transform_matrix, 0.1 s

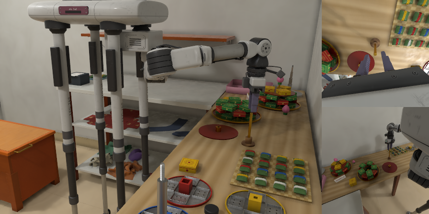R 669 -129 154, 0 -1 -100, 22 -98 1, 34. Base. Camera 654 -1218 479, -29 91 -30, 95 31 1
matrix: 0.977 0.215 0.000 0.669 0.215 -0.977 -0.007 -0.129 -0.002 0.007 -1.000 0.154; gripper: 0.034
base: 0.000 0.000 0.000

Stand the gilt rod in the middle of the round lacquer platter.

matrix: 0.977 0.215 0.000 0.669 0.215 -0.976 -0.009 -0.129 -0.002 0.008 -1.000 0.152; gripper: 0.031
